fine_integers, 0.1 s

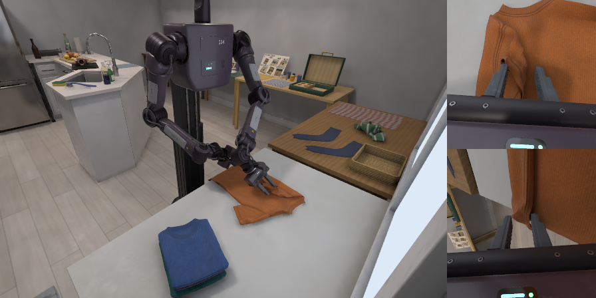R 265 40 34, -1 79 -62, 0 -62 -79, 28. L 520 -18 35, 57 38 -73, 0 -89 -46, 40. Base. Camera 902 -715 691, -60 61 -51, 70 71 2
26506,3995,3420,-22355,-72,66,2761,52003,-1849,3517,-25555,1898,-8030,4006,0,0,0

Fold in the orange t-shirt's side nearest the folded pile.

26556,3187,3478,-22366,-78,53,2760,52169,-1563,4974,-26492,1523,-8310,4006,0,-10,2
